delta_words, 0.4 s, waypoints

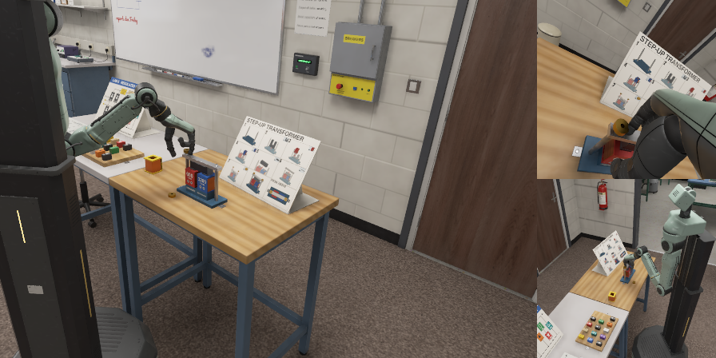R -304 512 1375, 0 100 0, 87 0 49, 26, tips 20 27 149, 18 94 151, 8 52 90, -14 48 79. Base. Camera 1569, 3 40 92, 100 -7 0

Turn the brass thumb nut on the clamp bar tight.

R left 18 away 16 tipaway 0 close 8t500499500i502484497m500500500r500500500 B500500500
